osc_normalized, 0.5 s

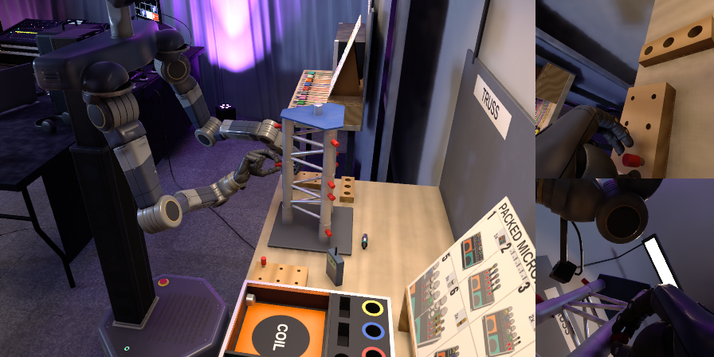R 473 2 229, 96 -25 14, -2 42 91, 7, tips 15 34 124, 24 56 126, 6 58 125, -10 43 56, -22 41 51. L 484 257 63, -14 15 -98, -72 -70 -1, 27, tips 15 -26 124, 23 -68 125, 6 -68 125, -10 -40 66, -22 -39 59. Base. Camera 671 -1190 861, -16 86 -49, 98 18 -2

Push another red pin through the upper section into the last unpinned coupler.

[0.008, 0.003, -0.002, 0.000, 0.000, 0.000, 0.90, -0.008, -0.041, 0.012, 0.004, 0.024, 0.009, 0.001, 0.023, 0.011, 0.000, 0.000, 0.000, 0.000, 0.000, 0.000, -0.004, -0.011, -0.010, -0.015, 0.002, 0.014, 0.61, -0.001, -0.037, -0.001, -0.003, 0.031, 0.000, 0.000, 0.022, 0.000, 0.000, 0.000, 0.000, 0.000, 0.000, 0.000, 0.000, 0.000, 0.000]
